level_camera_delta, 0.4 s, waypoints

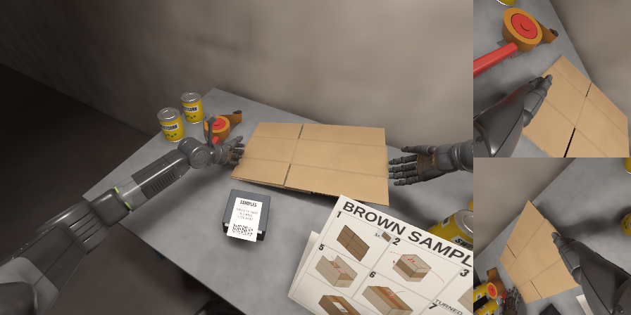R 390 424 376, -83 36 43, 50 83 26, 28, tips 56 104 74, 26 141 100, 6 152 103, -17 141 101, -40 123 85. L 56 534 477, 96 27 -1, 16 -61 -78, 30, tips 55 -104 74, 27 -144 97, 4 -153 102, -18 -144 96, -40 -122 87. Base. Head 5 47. Camera 624, 0 76 65, 100 1 0

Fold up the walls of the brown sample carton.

R488499501502499506484t499500499i501503496m498483515r501490509l500499501 L508503493496502495499t500499500m500500499r495502503l498504503 B500500500
